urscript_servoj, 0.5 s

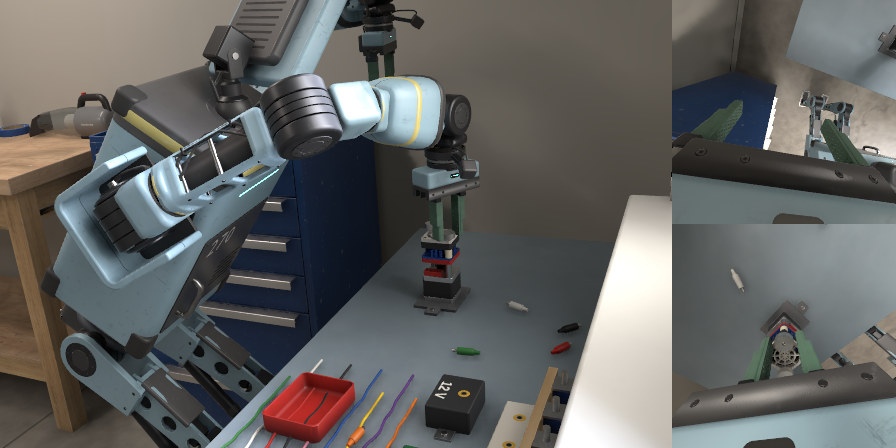R joints 153 3 -113 79 -57 77 106, 526 29 146, 0 0 -100, -64 -77 0, 33. L joints 58 125 10 113 -45 105 -155, 309 417 342, 0 0 -100, 0 -100 0, 110. Torso joints 282. Base. Camera 783 -1174 599, -34 88 -33, 94 33 -9
servoj([2.6786, 0.0441, -1.9751, 1.3765, -0.9870, 1.3399, 1.8560]) # right
rq_move(179) # right
servoj([1.0048, 2.1883, 0.1678, 1.9733, -0.7772, 1.8306, -2.7048]) # left
rq_move(0) # left
set_torso([0.282])
set_base([0.000, 0.000, 0.0000])

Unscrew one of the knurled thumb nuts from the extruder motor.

servoj([2.6838, 0.0433, -1.9805, 1.3783, -0.9809, 1.3351, 2.1704]) # right
rq_move(209) # right
set_base([0.000, 0.000, -0.0001])
